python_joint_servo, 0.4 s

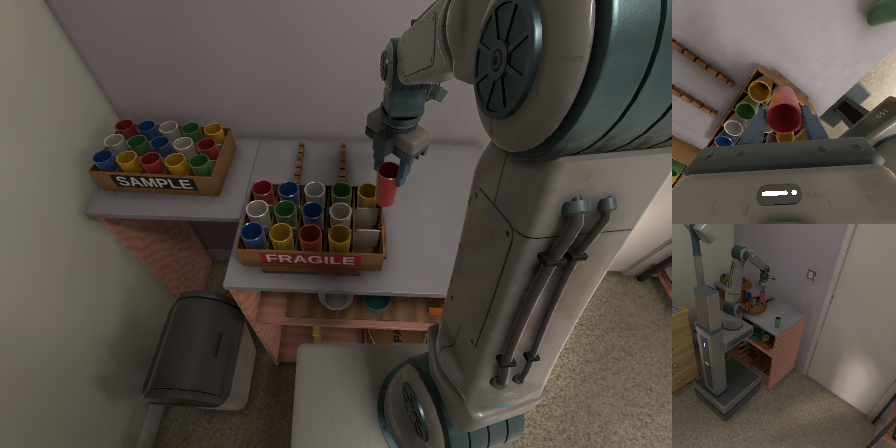R joints -16 10 -11 116 2 54 53, 469 42 205, 1 0 -100, -75 -66 -1, 49. Torso joints 484. Base. Head 0 54. Camera -4 150 685, 58 0 -81, 0 -100 0
arm.servo_j([-0.271, 0.173, -0.183, 2.023, 0.032, 0.937, 0.919])
arm.gripper.move(0.049)
torso.move(0.484)
base.move(0.000, 0.000, 0.000)
head.move(0.000, 0.950)

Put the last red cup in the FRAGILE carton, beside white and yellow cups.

arm.servo_j([-0.327, 0.186, -0.146, 2.098, 0.027, 0.850, 0.994])
arm.gripper.move(0.043)
